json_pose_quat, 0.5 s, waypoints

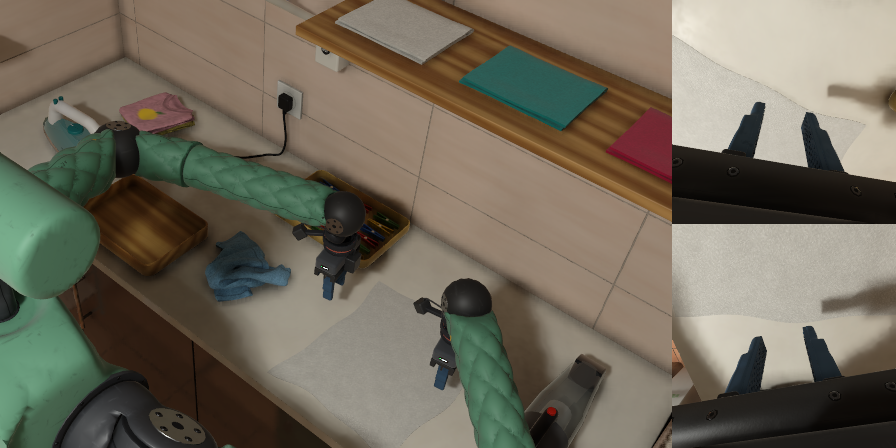R 696 -358 106, 0 0 -100, 99 15 0, 40. L 724 -59 113, 0 0 -100, 99 16 0, 40. Base. Camera -224 -679 1340, 61 41 -68, 62 -78 8
{"right": {"position": [0.696, -0.358, 0.106], "rotation": [0.001, -0.651, -0.759, 0.001], "gripper": 0.040}, "left": {"position": [0.724, -0.059, 0.113], "rotation": [0.002, -0.648, -0.761, -0.001], "gripper": 0.040}, "base": [0.000, 0.000, 0.000]}

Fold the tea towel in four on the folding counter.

{"right": {"position": [0.709, -0.364, 0.093], "rotation": [0.000, -0.709, -0.705, 0.003]}, "left": {"position": [0.712, -0.091, 0.093], "rotation": [0.001, -0.708, -0.707, 0.001]}}
